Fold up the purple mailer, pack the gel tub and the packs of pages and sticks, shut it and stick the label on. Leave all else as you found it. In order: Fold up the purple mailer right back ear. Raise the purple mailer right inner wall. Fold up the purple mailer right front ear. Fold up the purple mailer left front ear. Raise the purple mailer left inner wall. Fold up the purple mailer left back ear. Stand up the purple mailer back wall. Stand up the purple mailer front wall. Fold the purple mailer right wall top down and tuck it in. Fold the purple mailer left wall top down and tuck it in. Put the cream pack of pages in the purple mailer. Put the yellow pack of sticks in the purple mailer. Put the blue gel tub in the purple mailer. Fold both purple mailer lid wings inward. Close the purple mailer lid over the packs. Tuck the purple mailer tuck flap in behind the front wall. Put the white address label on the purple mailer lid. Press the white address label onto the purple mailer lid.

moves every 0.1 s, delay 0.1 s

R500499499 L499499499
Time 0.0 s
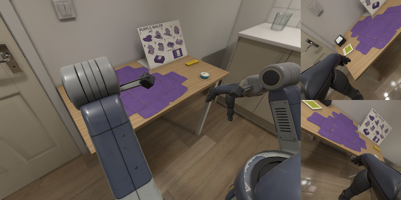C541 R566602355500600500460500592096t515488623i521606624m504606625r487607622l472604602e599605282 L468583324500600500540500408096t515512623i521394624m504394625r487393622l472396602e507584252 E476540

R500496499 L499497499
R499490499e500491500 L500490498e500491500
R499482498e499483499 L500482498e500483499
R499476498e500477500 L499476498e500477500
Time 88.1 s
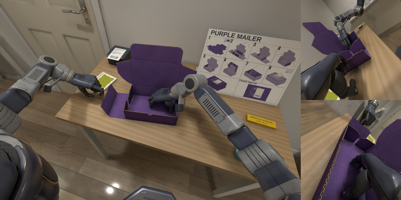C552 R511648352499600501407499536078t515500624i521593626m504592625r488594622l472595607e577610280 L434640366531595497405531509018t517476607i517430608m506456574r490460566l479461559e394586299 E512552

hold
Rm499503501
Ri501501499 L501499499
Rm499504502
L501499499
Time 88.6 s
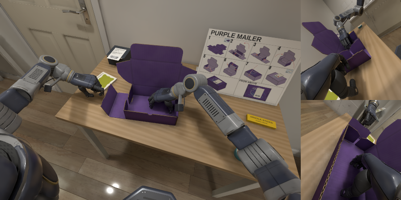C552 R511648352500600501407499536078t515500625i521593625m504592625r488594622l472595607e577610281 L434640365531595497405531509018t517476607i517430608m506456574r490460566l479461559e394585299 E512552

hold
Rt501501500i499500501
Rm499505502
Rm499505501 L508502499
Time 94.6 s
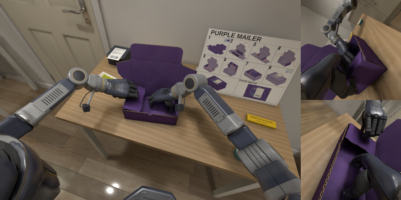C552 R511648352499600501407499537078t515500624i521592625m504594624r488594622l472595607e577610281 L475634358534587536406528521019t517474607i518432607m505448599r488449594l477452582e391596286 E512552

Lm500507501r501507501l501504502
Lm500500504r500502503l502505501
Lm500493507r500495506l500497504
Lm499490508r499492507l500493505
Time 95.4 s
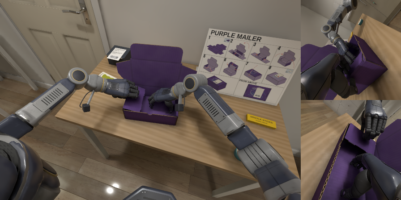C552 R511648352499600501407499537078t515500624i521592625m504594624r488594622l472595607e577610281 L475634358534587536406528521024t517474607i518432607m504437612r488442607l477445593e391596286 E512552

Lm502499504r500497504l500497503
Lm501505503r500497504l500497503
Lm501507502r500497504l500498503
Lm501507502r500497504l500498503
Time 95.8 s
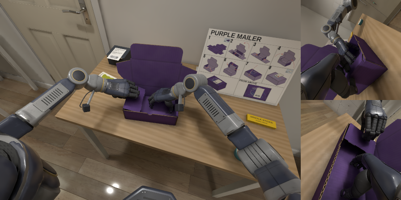C552 R511648352499600501407499537078t515500624i521592625m504594624r488594622l472595607e577610280 L475634358534587536406528521026t517474607i518433607m504432618r488438612l477441597e391596286 E512552

Lm501507502r500496503l500497503
Li499499501r499496503l500497503
Lm500502502r499496503l500497503
hold
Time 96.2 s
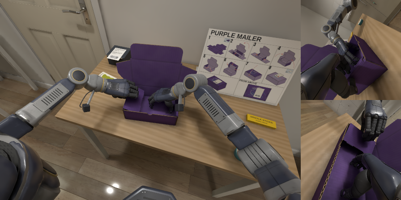C552 R511648352499600501407499537078t515500624i521592625m504594624r488594622l472595607e577610280 L475634358534587536406528521023t517474607i518434607m504436622r488433617l477438602e391596286 E512552

L501501499
Lm500488503r500496503l499496502
Lm501486503
Lm501486503l499496502
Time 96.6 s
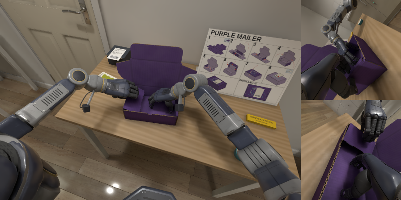C552 R511648352499600501407499537078t515500624i521592625m504594624r488594622l472595607e577610280 L475634358534587536406528521027t517474607i518433608m504429626r487428621l476434605e391596285 E512552

Lm501496500l499496502
Lm500504499
L503500501504500500500m500507498l500496501
L504500503510500500500m500511498l500496501e500504494
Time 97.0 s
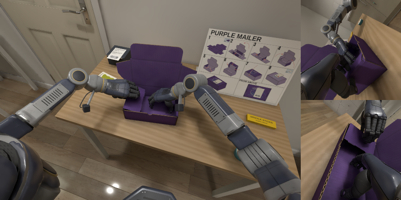C552 R511648352499600501407499537078t515500624i521592625m504594624r488594622l472595607e577610280 L475634358534587536406528521030t517474607i518433608m504424626r487426622l475429607e391596285 E512552

L504502504512499500500m501512497
L504506504512499500500m501511497l499497501
L504509503511499501500m502507498l499497501
L504511503509499501500m502501500l499497501
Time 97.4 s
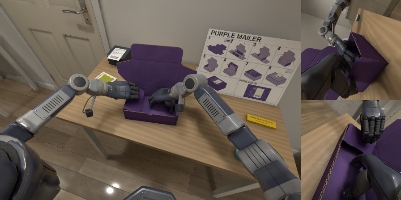C552 R511648352499600501407499537078t515500624i521592625m504594624r488594622l472595607e577610281 L476635361533579551406524524025t518474607i518434608m504435624r487426622l474424608e391600282 E512552

L505512503507499500500m502494502l500497501
L505514502506500500500
L505514502506500500500m500496501l499496500
L505514501505500499500l499495500
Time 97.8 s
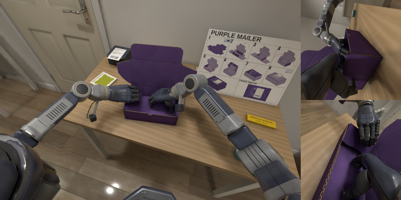C552 R511648352499600501407499537078t515499624i521592625m504593624r488594622l472595607e577610281 L476640362532573560406521525028t517474607i518433608m504430625r487426622l474421609e394605278 E512552

L505510500503501499500i500501500l499495500
hold
Li500502499
hold
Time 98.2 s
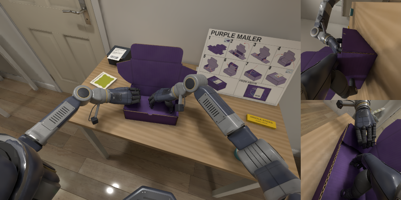C552 R512648352499600501407499537078t515499624i521592625m504593624r488594622l472595607e577610281 L477642363533570563406521526029t516474607i518432608m504429625r487426622l472415609e396609275 E512552

Li501503500m500502500r500502500l500502500
Li502506502m500507501r499506501l498511502
Li502505502m500512495r499513497l499513501
Lm501513495r500513496l499513501
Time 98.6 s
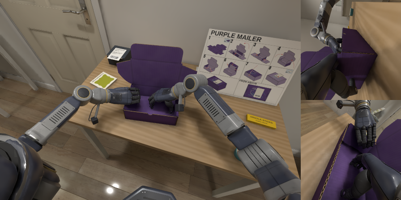C552 R511648352499600501407499537078t515499624i521592625m504593624r488594622l472595607e577610281 L477642363533570563406521526025t516475607i519436609m504434626r487431622l471422611e396609275 E512552

Lm501512494r501512496l500512500
Lm501512494r502512495l501512499
Li501502501r502511494l502511498
Lm500510494r502511494
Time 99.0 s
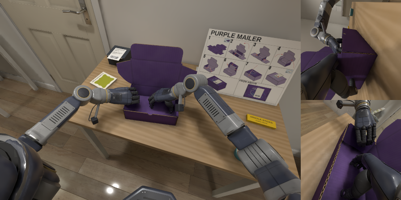C552 R511648352499600501407499537078t515500624i521592625m504593624r488594622l472595607e577610281 L477642363533570563406521526019t516475607i520438610m505443621r488447616l472440610e396609275 E512552

Lr501511493
hold
hold
Li501506501m501511493r502510493
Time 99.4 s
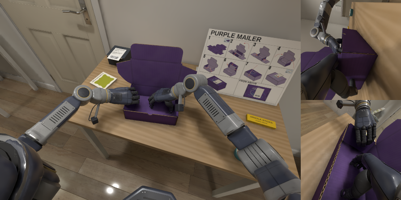C552 R511648352499600501407499537078t515500624i521592625m504593624r488594622l472595607e577610281 L477642363533570563406520527019t516476607i521439611m504444621r487449615l472443609e396609276 E512552

Li500507499
Li500508498
Li500509496
Li500509495
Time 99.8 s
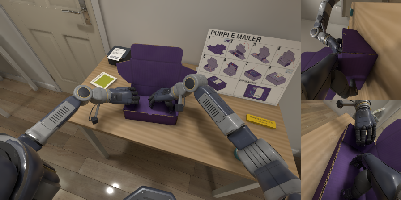C552 R511648352499600501407499537078t515500624i521592625m504593624r488594622l472595607e577610281 L477642363533570563406520527017t517476607i522444612m507446620r489450614l472443609e396609276 E512552

Lt501496499m498508495r501508495
hold
hold
hold
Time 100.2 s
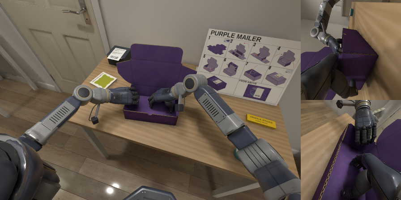C552 R511648352499600501407499537078t515500624i521592625m504594624r488594622l472595607e577610281 L477642363533570563406521526016t517477608i523445612m504448618r490451614l472443609e396609276 E512552

L502508500
L502513500500501498500e505506499
L502517500499501499500
L502519499499500501500m501506496
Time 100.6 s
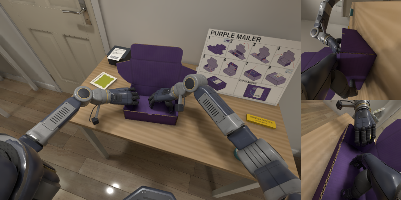C552 R511648352500600501407499537078t515500624i520592625m504594624r488594622l472595607e577610281 L477643363534569564406522527013t515477607i523448609m504450617r490452613l472443609e396609276 E512552

L503520500499497504500m501507496
L503522500499495507500m501507495
L503522501501494508500i499502499m500506496
L503521502502494507500m500505495r499506496
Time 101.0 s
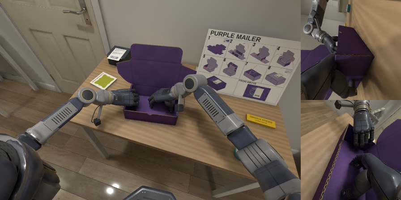C552 R511648353500600501407499537078t514500624i520592625m504594624r488594622l472595607e577610282 L477646364524573564403515520008t515477608i522452607m504455614r490455611l472443609e394607278 E512552

L502520502502495505500i500501499m501506495
L502519502503497503500
L502518501503498501500
L501516501
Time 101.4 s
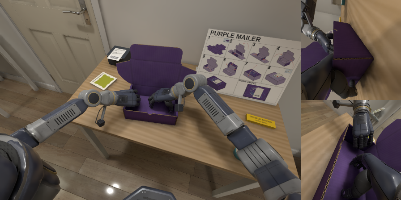C552 R511648353500600501407499537078t514501624i520593625m503594624r488594622l472595607e577610282 L477647364514574565401506513008t515477608i521453606m505456612r490456610l472443609e392603281 E512552

L500511501502503497500
L500505500502505494500
L501504500503504494500e505511489
L500504501m501506495r499505497e504509491
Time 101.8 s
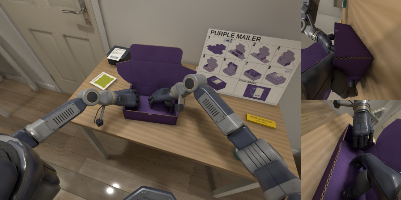C552 R511648352500600501407499537078t515500624i521592625m504594624r488594622l472595607e577610281 L477647363519574564402510517008t516478608i521453606m505457612r490457610l472443609e392603280 E512552

hold
hold
L500505500t501495499i501498503
Lt501500506i502487513m500497502r499501500l500499500
Lt500513515i503466521m499479511r501486509l498492502
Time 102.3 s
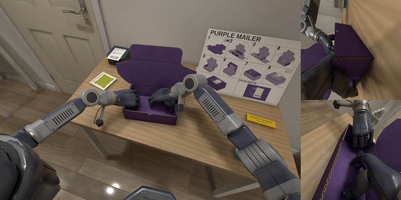C552 R511648352500600501407499537078t515500624i521592625m504594624r488594622l472595607e576610281 L477646363519574565402510517009t516479609i522452608m505457611r490457610l472443609e392603280 E512552

Lt499525515i500453515m499454515r500460514l497478502
Lt499527507i500458503m500450511r498443510l498466498
Lt500517500i497476497r497458502l501470495
Lt500509499i497491498m501484500r497478498l503477492
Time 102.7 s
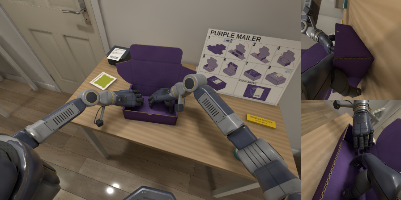C552 R511648352500600501407499537078t515500624i521592625m504594624r488594622l472595607e576610281 L477647363520574565402511518087t515506625i524400626m504408627r489408624l469413610e392604279 E512552

Lt500507498i498497499m500489498r499490498l502487494
L498505501t500505498
R501509498t500501501m500499501 L498504501t500503499
R501497498t500500501i500502500m500500501r500501500l500501500 L497497499501500500500
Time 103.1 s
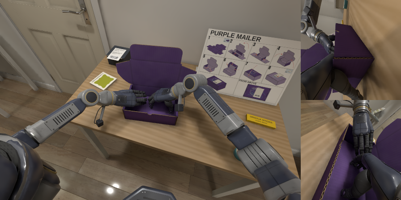C552 R511648352500600501407499537078t515500624i521592625m504594624r488594622l472595607e576610281 L477647363520574565402511518096t515513623i521397625m505395626r487394622l472397603e392604279 E512552

R501481498t500497501i500504501m500503501r500503500l500503499 L496486498500499501500i500497499
R501460499t500494500i500506500m500504500r500505500l500504498 L497477495496499501500t500498501
R501447497m500504500r500505500l500504498e507480514 L498474491490500501500t500497501
R510449493500501501500e512482509 L499477491486500502500
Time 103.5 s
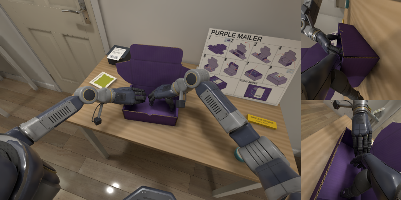C552 R511637351500600500407500536086t515496625i521598626m504598625r488598622l472598606e579605283 L476640361518578560402510516096t515514622i521396625m505393625r487393622l472396602e389596281 E512552

R522457490500502502500e517489500 L499480493485500502500
R535469486501503503500 L500482494484499502500
R544479481501503504500 L501482494484498503500e500474522
R549485478501503504500 L502482495485498503500e502474522
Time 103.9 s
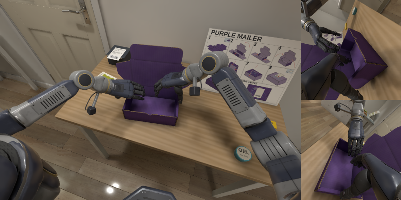C552 R520621347498600502408497539089t515495625i521599625m504599625r488600622l472600605e585603281 L475633358515589543401510513096t515513623i521396625m505393625r487393622l472396602e388588287 E512552

R550486477502503504500 L502483496486498503500
R549486478502503504500 L502487497488498503500
R548486479501503504500 L502491498491499502500
R540489483500502503500 L501495499
